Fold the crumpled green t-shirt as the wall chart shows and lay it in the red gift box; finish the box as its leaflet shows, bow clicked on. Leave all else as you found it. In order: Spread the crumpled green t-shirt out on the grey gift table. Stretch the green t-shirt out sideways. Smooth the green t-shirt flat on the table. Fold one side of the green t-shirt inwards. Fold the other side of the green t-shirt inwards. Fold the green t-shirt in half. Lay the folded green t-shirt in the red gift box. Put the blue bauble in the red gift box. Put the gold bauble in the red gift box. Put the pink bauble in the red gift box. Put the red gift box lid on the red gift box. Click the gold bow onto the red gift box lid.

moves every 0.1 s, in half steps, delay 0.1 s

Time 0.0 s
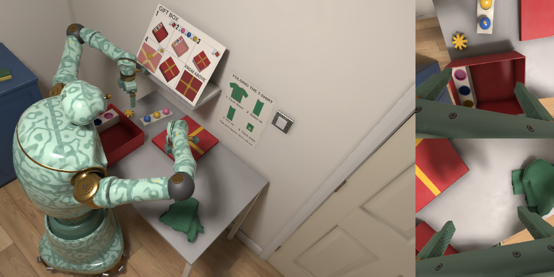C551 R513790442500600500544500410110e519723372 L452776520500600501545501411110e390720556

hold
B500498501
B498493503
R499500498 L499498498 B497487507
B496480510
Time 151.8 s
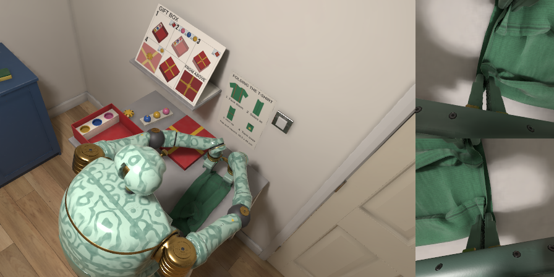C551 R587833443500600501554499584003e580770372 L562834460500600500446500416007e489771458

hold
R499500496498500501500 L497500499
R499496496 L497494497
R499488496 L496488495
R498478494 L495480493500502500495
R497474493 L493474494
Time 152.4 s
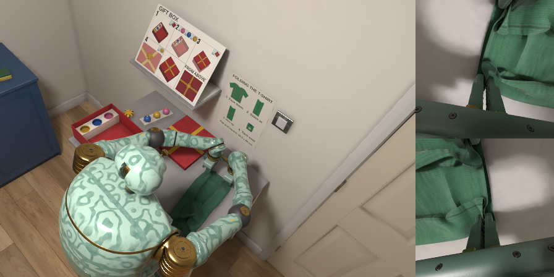C551 R587831443500600500554500584003e581769371 L561832460500600500446500416006e489770459

R495474493 L493472494
R495476493 L495474493
R495478493 L494476491
R495484493 L494482491
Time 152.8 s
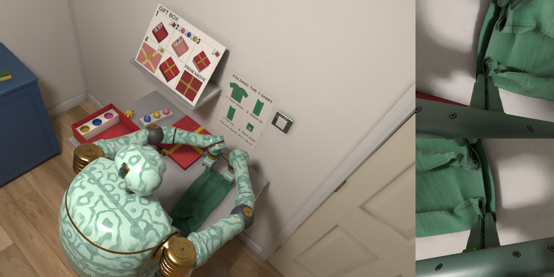C551 R586825441500600500554500584003e583766370 L560826458500600500445500416003e487768461

R496490495 L496488495
R497494497
L499498498
hold
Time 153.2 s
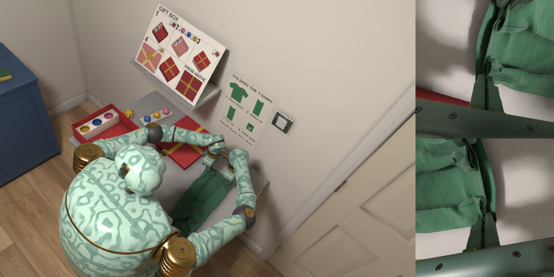C551 R585823440500600500554500584003e584766369 L560824458500600500445500416003e487767462

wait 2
R499494498 L499492496
R498486494 L496484495
R494476491 L494476491
R491470489 L493472488501500502500
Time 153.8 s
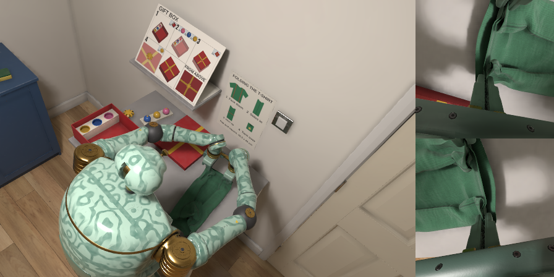C551 R585822440500600500554500584003e585764368 L559822457500600500445500416003e486766463

R490468487 L490470485
R490468485 L489468483
R489470483 L489470483500498500500
R488472481 L488470481
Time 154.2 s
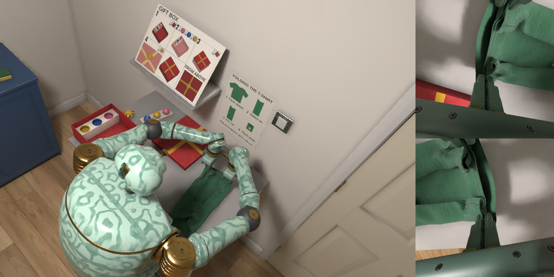C551 R583815437500600500554500584003e587761365 L557815454500600500445500416003e485762464

R487472479 L487472479
R485472480 L487474477
R485476478 L484476476
R483476474 L483478474
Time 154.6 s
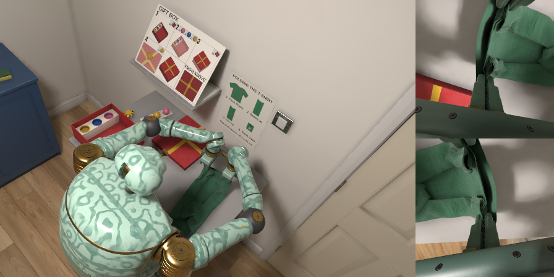C551 R580809432500600500554500584003e590757361 L555809449500600500446500416003e484760466

R484478472 L483478473
R483480473 L482480471
R483482473 L481482473
R483484474 L481484475
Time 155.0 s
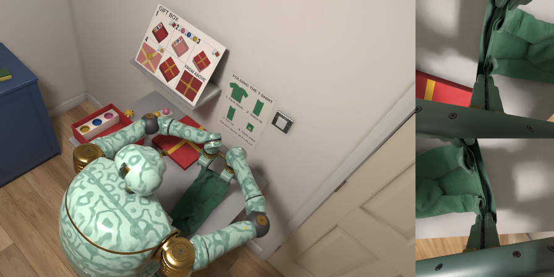C551 R576804426500600500554500584003e593754357 L551805443500600500446500416003e483758468

R487488479 L485490480
R490492487 L491494484
R494496491 L494496491
hold
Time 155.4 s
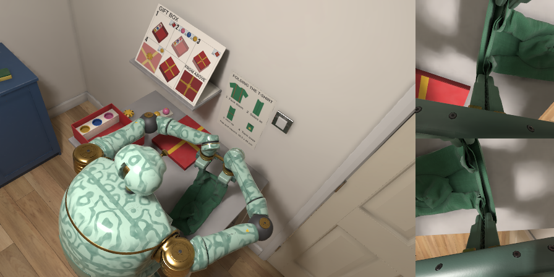C551 R574802423500600500554500584003e594752355 L548803439500600500446500416003e482758468

hold
hold
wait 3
B498500500
B496499500
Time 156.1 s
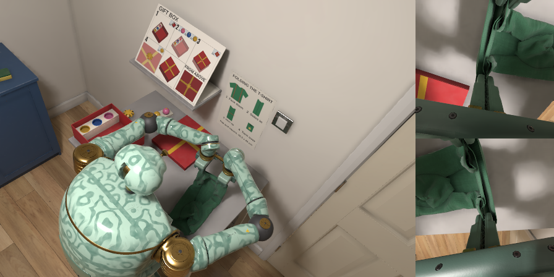C551 R574802422500600500554500584003e594752354 L548803439500600500446500416003e482758468

B495499500
B493499500
B491498500
B490498500
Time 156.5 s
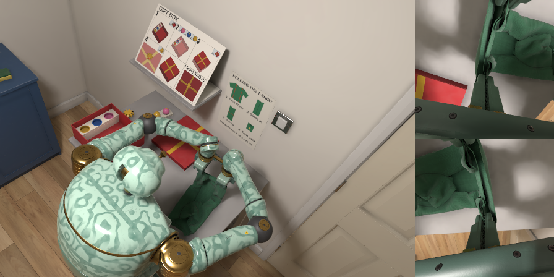C551 R572802420500600500554500584003e592752352 L547803437500600500446500416003e480758465

B489498500
B488498500
B487498500
B486497500
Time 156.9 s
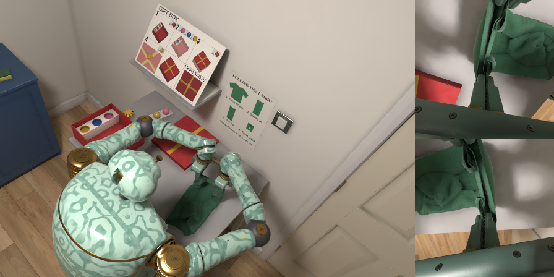C551 R569802416500600500554500584003e589752347 L544803433500600500446500416003e477758461

B486497500
B485497500
B484497500
B484497500
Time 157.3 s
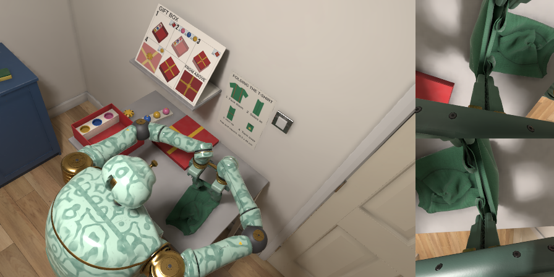C551 R566802410500600500554500584003e586752341 L540803427500600500446500416003e474758455

B485497500
B485497500
B485498500
B485498500
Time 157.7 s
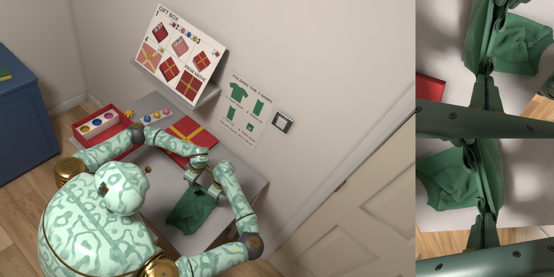C551 R562802404500600500554500584003e582752336 L537803421500600500446500416003e470758449

B486497500
B487497500
B488498500
B490498500
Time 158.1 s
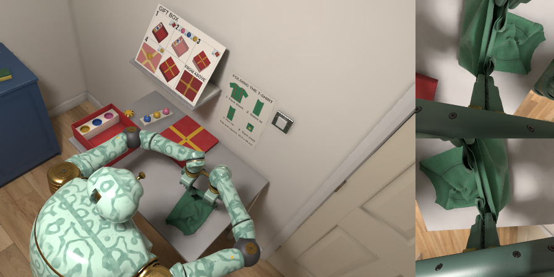C551 R559802399500600500554500584003e578752331 L533803416500600500446500416003e467758444

R498498501 B491498500
B492499500
B493499500
B495499500
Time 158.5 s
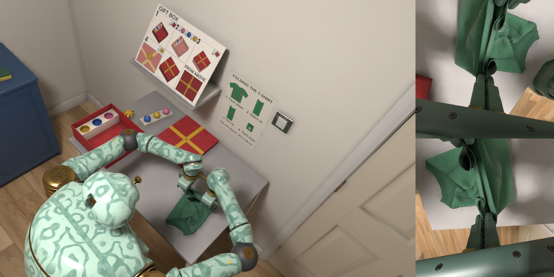C551 R556802396500600500554500584003e576752328 L531803412500600500446500416003e465758441

B497499501
hold
hold
hold
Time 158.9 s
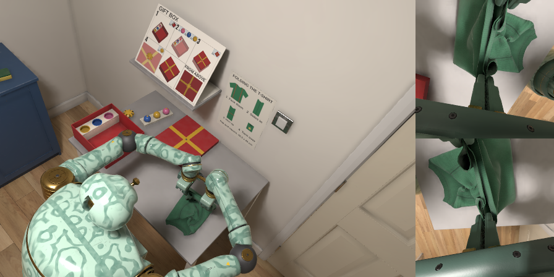C551 R556802395500600500554500584003e576752327 L530803412500600500446500416003e464758440

hold
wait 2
R496502495502500499500 L497502497502500499500
R493504492504500499500 L493504492
R489508489504500499500 L488508487503500497500
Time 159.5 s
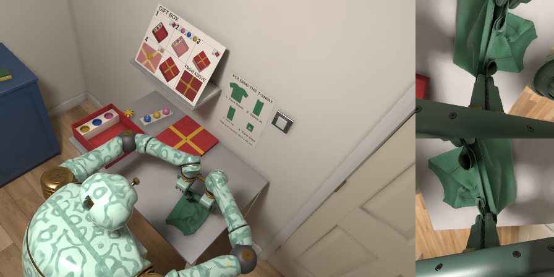C551 R555803394500600501554499584003e576753326 L530803411500600501446501416003e464758440

R486510486505500496500 L488512486505500496500
R484514483507500495500 L485516484507502497500
R484516483507500495500 L485516484507502497500
R484518483507500495500 L484516483507500495500
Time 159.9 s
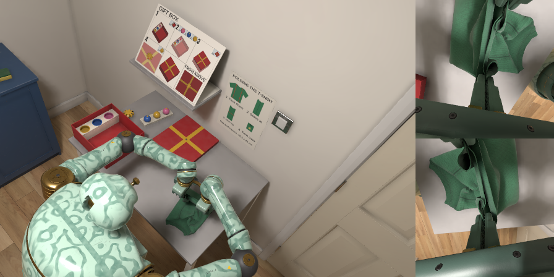C551 R552806391504600505554493584003e578755323 L527807408503600505446506416003e462761441

R484518483507500497500 L485518484507500495500
R486518482507500497500 L487520484507500495500
R489520483507500495500 L488520481507500497500
R489520483505500496500 L488520481507500497500
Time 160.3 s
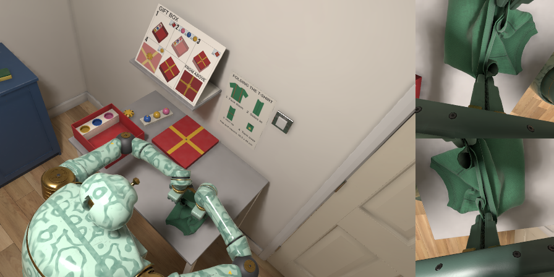C551 R549811387507599511554487583003e579759319 L524811404507599511446513417003e461764441

R489520483505500496500 L489522483505500496500
R489522483507500495500 L489522483505500496500
R491524482507500495500 L490522485507500495500
R491522484507500497500 L491522484507500497500
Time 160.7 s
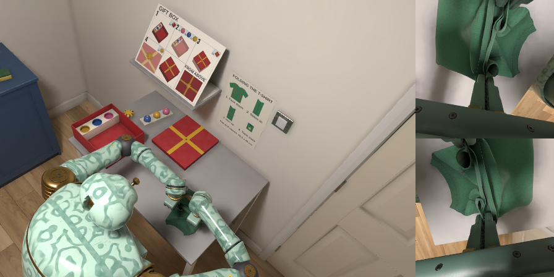C551 R547816383510598515553482583003e579762315 L522816400510598515447518417003e461767440

R490522487507500497500 L490524487507500497500
R491524489505500496500 L491524489507500495500
R493526488505500496500 L491524489505500496500
R493526488507500495500 L493526488505500496500
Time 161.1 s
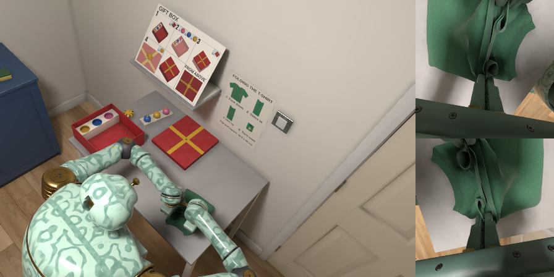C551 R545821381513597520553477582003e579767312 L520822398513597520447524418003e462770439

R493526488505500496500 L493526488506500498500
R494524490506500498500 L494524490506500498500
R494522491506500498500 L493524492505500496500e503504497
R495518493 L495518493e502498499
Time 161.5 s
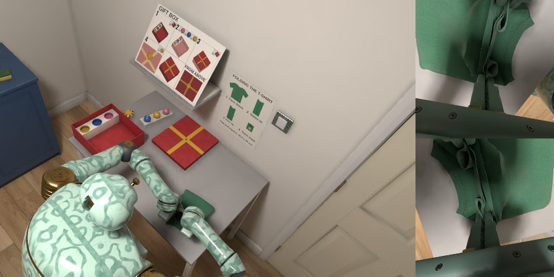C551 R543827378515596523552472581003e578771309 L518828395515596524448528419003e462773438

R497512497503500497500 L497510497502500499500e504496499
L497506499
R499500498
hold
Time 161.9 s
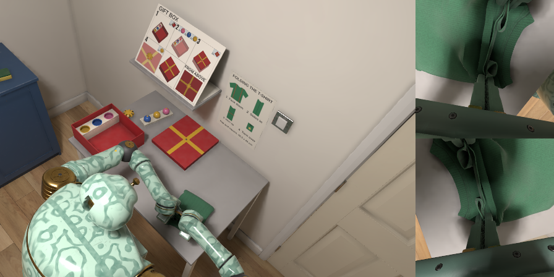C551 R543829378516596525552471580003e578773309 L518829395516596524448529420003e463772437

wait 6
R497502497501500502514 L499502496502500499514
R496506495 L498504494
R498504494
hold
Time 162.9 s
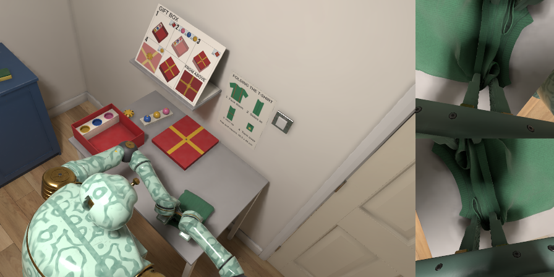C551 R543829377515596525552471580017e578773308 L518830394516595525448530420017e463773437

L499500498
hold
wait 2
R499500496498500501500 L497500497
R496500495 L495500493
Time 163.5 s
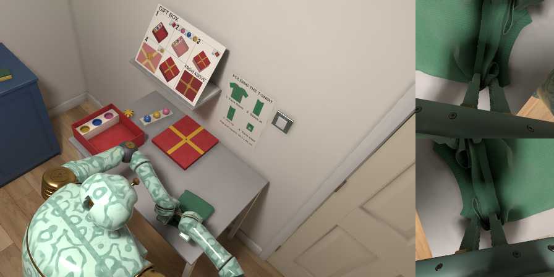C551 R543830377515596524552471580017e578773308 L518830394516596525448530420017e463773437

R494500491 L492502490498500501500
R492500486498500501500 L490502487
R490500485 L490500485498500501500
R489500483498500501500 L490500485496500501500
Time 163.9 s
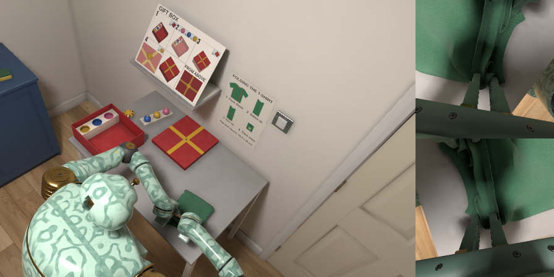C551 R541830375515596523552472581017e578773307 L516831391516596524448528419017e463774436

R488500481496500501500 L487500484
R485500480496500501500 L485498480496500501500
R489498483496500501500 L488498481497500503500
R492496486496500501504 L492498486497500503504
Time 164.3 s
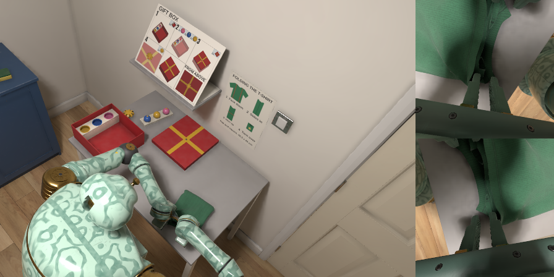C551 R538830371514597521553475581017e578773306 L513830387514597521448525419017e464775436

R494494491493500505500 L496494491493500505500
R494490496491500506505 L498488494491500506505
R496482500491500506500 L499482498491500506500
R498478501490500506505 L499480498491500506505
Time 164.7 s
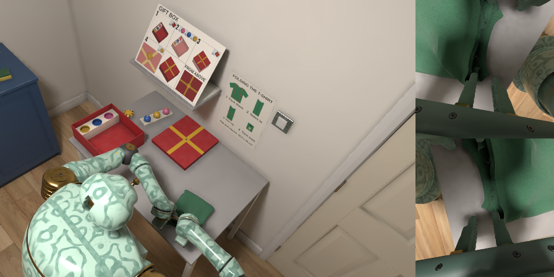C551 R537827369510598516553481582026e579770307 L513828386510598516447519418026e464774436

R498480501490500506500 L501478497490500506500
R498482501490500506508 L499480498490500506509
R500482504490500506500 L501484502490500506500
R502484506490500506507 L503486503490500506507
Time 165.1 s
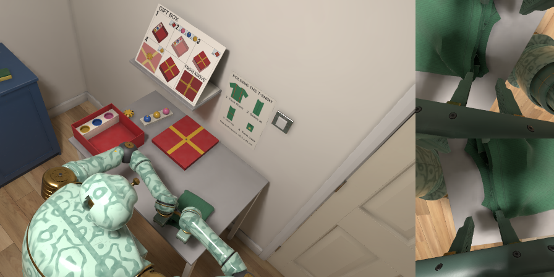C551 R537823370505600508554491584039e579766311 L513824386505600508446510416040e463773437

R503488507490500506500 L505488507490500506500
R506490509491500506504 L506490509491500504503
R504494509493500505500 L505494507493500503500
R503494507495500504500 L503494503495500504500
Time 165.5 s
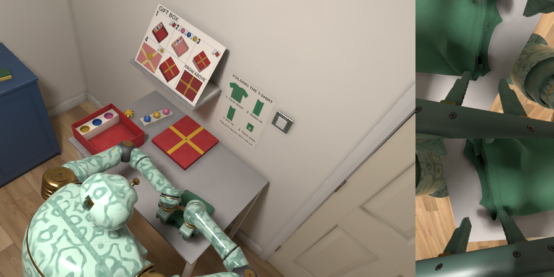C551 R538821372501600501555499584050e579764313 L514822388501600501446501416050e461773438

hold
L500498500
hold
hold
R500504500 L500504500
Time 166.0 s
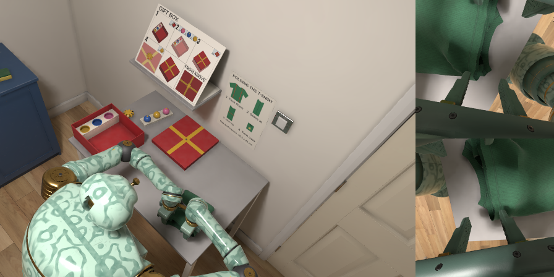C551 R539821372500600500554500584050e579763314 L514822388500600500446500416050e462773438

R500510500501500497500 L501510502502500499500
R501516502503500497500 L501516502503500497500
R501518504505500496503 L501520504505500496503
R501522504505500496500 L501522504505500496500
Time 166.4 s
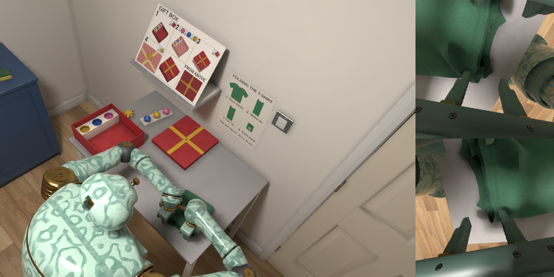C551 R539824373502600502554498584053e579766314 L515825389502600502446503416053e461775438

R501524504506500498500 L501522504505500496500
R501524504506500498500 L501522504506500498500
R503520501505500496500 L503520503506500498500
R501516502505500496500 L501516502
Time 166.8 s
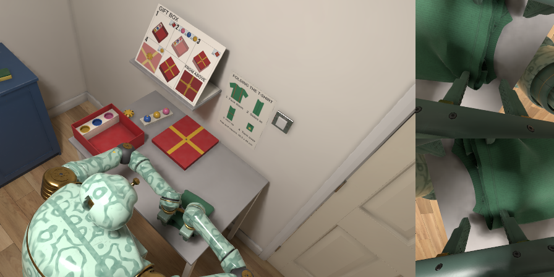C551 R540830374504600505554493584053e578770313 L515830390504600506446507416053e461777437

R501510502504500499503 L501512502501500497503
R500504500 L501506502501500497503
hold
hold
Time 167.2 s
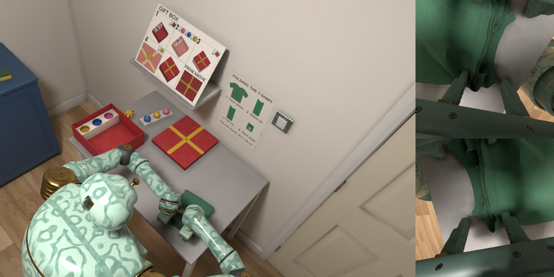C551 R540831374505600507554491584056e578771312 L516832390505600507446509416056e460778437

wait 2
R500502500 L500500500
R500504500 L500502500
R500504500 L500504500
R500504500 L500504500
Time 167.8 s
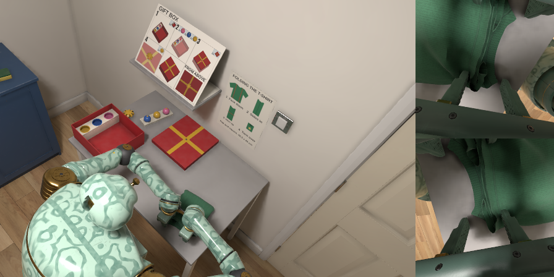C551 R540832374505600507554492584056e578771312 L516832390505600507446509416056e460778437

R500506500 L500504500
L500504500
R500504500 L498504501
hold
R500504500500500500492 L501504502500500500492
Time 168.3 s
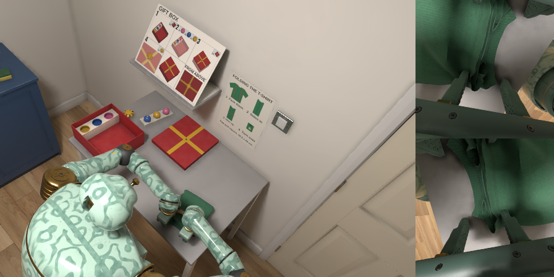C551 R540832374505600507554491584056e578772312 L516833390506600507446509416056e460778437

R501504504 L501504504
R502504506498500501490 L502504506499500503485
R502504506 L502504506
R503504503498500501492 L502504506498500501493
